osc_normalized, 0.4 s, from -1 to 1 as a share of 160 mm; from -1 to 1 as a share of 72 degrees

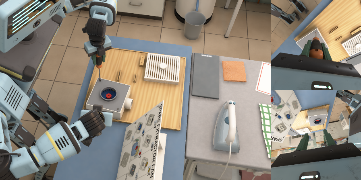R 444 -186 301, -8 67 -74, -99 -11 1, 50. L 344 143 224, 0 0 -100, 76 64 0, 32. Base. Camera 686 -894 1434, -9 60 -80, 98 21 4

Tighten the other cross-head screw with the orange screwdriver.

[0.000, 0.000, 0.000, 0.000, 0.000, 0.000, 0.09, 0.005, 0.004, 0.006, 0.000, 0.000, 0.677, 1.00, 0.000, 0.000, 0.000]
